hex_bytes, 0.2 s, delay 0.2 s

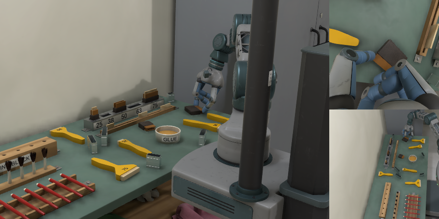R 155 592 1773, -32 94 -12, -37 0 93, 56, tips 0 -40 158, -15 0 128, 0 36 159, 23 0 97. Base. Camera 615, 1 33 95, 100 -2 0

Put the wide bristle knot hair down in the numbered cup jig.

83B80878D7F080C7DCBF2800800800800800800800800800800800800800800800
